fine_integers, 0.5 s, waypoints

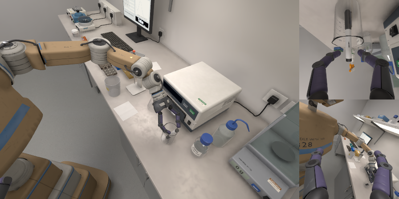R 347 -93 443, -48 87 -7, 78 46 42, 126, tips 0 -74 146, 0 74 147. L 634 307 120, 58 -51 -63, 66 75 0, 42, tips 0 30 146, 0 -29 147. Camera 569 -56 679, -10 67 -74, 97 22 6
34713,-9293,44318,-5468,-16837,-11289,12610,0,-7437,14613,0,7362,14675,63441,30725,11958,8095,21332,-3833,4211,0,2967,14599,0,-2903,14666

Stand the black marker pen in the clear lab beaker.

34705,-9299,44321,-5461,-16841,-11297,12610,0,-7436,14613,0,7360,14675,60718,33089,17354,8095,21331,-3833,4285,0,2977,14597,0,-2982,14662
